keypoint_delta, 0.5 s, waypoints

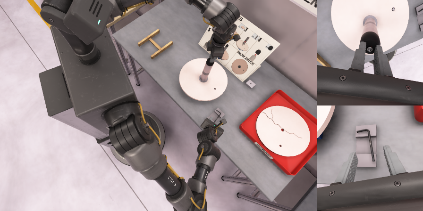R 294 1003 261, 44 72 54, 77 0 -63, 50. L 253 798 553, 0 100 0, -3 0 -100, 18. Base. Camera 1086, -3 94 34, 100 3 0

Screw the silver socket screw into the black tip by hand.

R500500500 L500499500510500519491500480 B500500500
